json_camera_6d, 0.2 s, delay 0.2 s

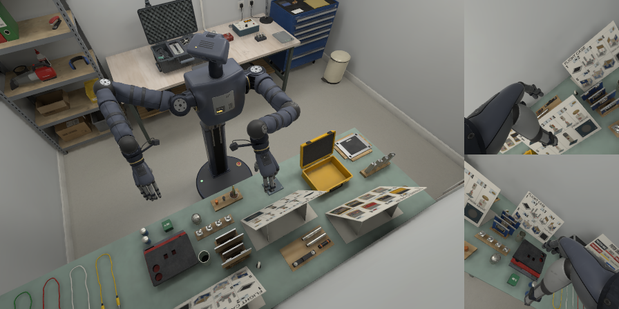R -350 140 1044, 3 57 82, 46 72 -51, 96, tips 15 -12 123, 21 106 124, 4 106 125, -13 107 122, -28 104 102. L 124 102 950, 3 57 82, -40 -75 53, 88, tips 15 6 124, 24 -96 126, 6 -100 125, -10 -40 66, -22 -39 60. Base. Camera 2153, -3 -57 -82
{"right": {"position": [-0.350, 0.140, 1.044], "rotation": [0.886, -0.396, 0.242, 0.463, 0.722, -0.514], "gripper": 0.096, "thumb": [0.015, -0.012, 0.123], "index": [0.021, 0.106, 0.124], "middle": [0.004, 0.106, 0.125], "ring": [-0.013, 0.107, 0.122], "little": [-0.028, 0.104, 0.102]}, "left": {"position": [0.124, 0.102, 0.950], "rotation": [-0.917, 0.342, -0.203, -0.397, -0.747, 0.533], "gripper": 0.088, "thumb": [0.015, 0.006, 0.124], "index": [0.024, -0.096, 0.126], "middle": [0.006, -0.100, 0.125], "ring": [-0.010, -0.040, 0.066], "little": [-0.022, -0.039, 0.060]}, "base": [0.000, 0.000, 0.000]}

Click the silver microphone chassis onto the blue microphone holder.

{"right": {"position": [-0.349, 0.140, 1.044], "rotation": [0.886, -0.395, 0.243, 0.463, 0.722, -0.514], "gripper": 0.096, "thumb": [0.015, -0.012, 0.123], "index": [0.021, 0.106, 0.124], "middle": [0.004, 0.106, 0.125], "ring": [-0.013, 0.107, 0.122], "little": [-0.028, 0.104, 0.102]}, "left": {"position": [0.096, 0.117, 1.041], "rotation": [-0.999, 0.050, -0.003, -0.043, -0.823, 0.567], "gripper": 0.053, "thumb": [0.015, -0.014, 0.125], "index": [0.024, -0.078, 0.126], "middle": [0.006, -0.081, 0.125], "ring": [-0.010, -0.040, 0.066], "little": [-0.021, -0.039, 0.060]}, "base": [0.000, 0.000, 0.000]}
